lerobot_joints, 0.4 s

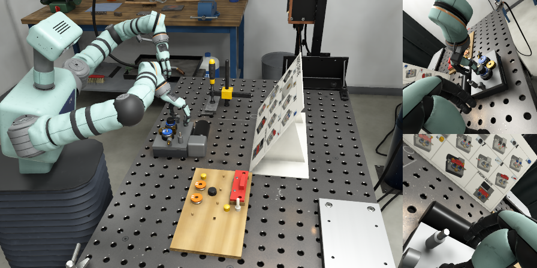R joints 116 28 -79 94 115 -128 161, 531 41 98, 0 0 -100, 89 -47 0, 45, tips 24 7 104, 18 65 105, 3 65 105. L joints 81 92 -38 111 149 -88 1, 469 251 191, 0 -1 -100, -36 93 -1, 35, tips 13 -16 104, 18 -63 105, 3 -63 105. Torso joints 149. Camera 639 -1135 814, -2 83 -55, 100 -1 -5
{"right_j1.pos": 116.3, "right_j2.pos": 28.0, "right_j3.pos": -78.9, "right_j4.pos": 94.0, "right_j5.pos": 115.4, "right_j6.pos": -127.8, "right_j7.pos": 161.3, "right_grip.pos": 56, "right_thumb_x.pos": 24.0, "right_thumb_y.pos": 7.3, "right_thumb_z.pos": 104.1, "right_index_x.pos": 18.0, "right_index_y.pos": 64.9, "right_index_z.pos": 104.8, "right_middle_x.pos": 2.9, "right_middle_y.pos": 65.1, "right_middle_z.pos": 104.7, "left_j1.pos": 80.5, "left_j2.pos": 92.1, "left_j3.pos": -38.5, "left_j4.pos": 110.8, "left_j5.pos": 149.2, "left_j6.pos": -87.9, "left_j7.pos": 1.4, "left_grip.pos": 43, "left_thumb_x.pos": 12.9, "left_thumb_y.pos": -15.8, "left_thumb_z.pos": 104.4, "left_index_x.pos": 17.7, "left_index_y.pos": -62.9, "left_index_z.pos": 105.1, "left_middle_x.pos": 3.5, "left_middle_y.pos": -63.3, "left_middle_z.pos": 105.2, "t1.pos": 149.4}

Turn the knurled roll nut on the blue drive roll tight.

{"right_j1.pos": 115.5, "right_j2.pos": 25.9, "right_j3.pos": -77.4, "right_j4.pos": 98.1, "right_j5.pos": 114.0, "right_j6.pos": -128.0, "right_j7.pos": 159.7, "right_grip.pos": 53, "right_thumb_x.pos": -7.2, "right_thumb_y.pos": 9.5, "right_thumb_z.pos": 101.3, "right_index_x.pos": 18.0, "right_index_y.pos": 65.0, "right_index_z.pos": 104.8, "right_middle_x.pos": 3.0, "right_middle_y.pos": 65.2, "right_middle_z.pos": 104.7, "left_j1.pos": 80.5, "left_j2.pos": 92.1, "left_j3.pos": -38.5, "left_j4.pos": 111.0, "left_j5.pos": 149.0, "left_j6.pos": -87.8, "left_j7.pos": 1.5, "left_grip.pos": 43, "left_thumb_x.pos": 13.0, "left_thumb_y.pos": -15.4, "left_thumb_z.pos": 104.4, "left_index_x.pos": 17.7, "left_index_y.pos": -63.0, "left_index_z.pos": 104.5, "left_middle_x.pos": 3.5, "left_middle_y.pos": -63.3, "left_middle_z.pos": 105.2, "t1.pos": 150.1}
